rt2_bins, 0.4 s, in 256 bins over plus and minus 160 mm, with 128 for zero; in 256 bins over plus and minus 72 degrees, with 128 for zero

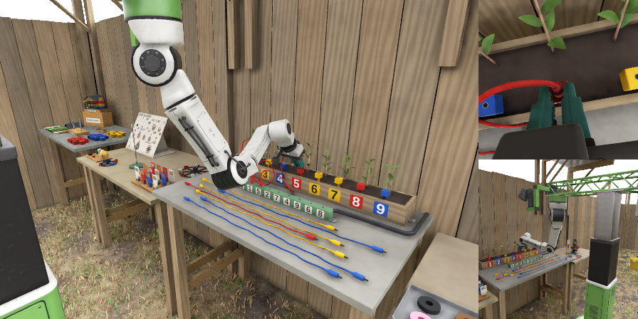R 950 -55 127, 62 -2 -78, -2 -100 0, 12. Base. Camera -93 -712 538, 68 67 -30, 70 -72 -2

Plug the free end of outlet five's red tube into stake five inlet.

0 128 128 128 128 128 128 189 128 128 128
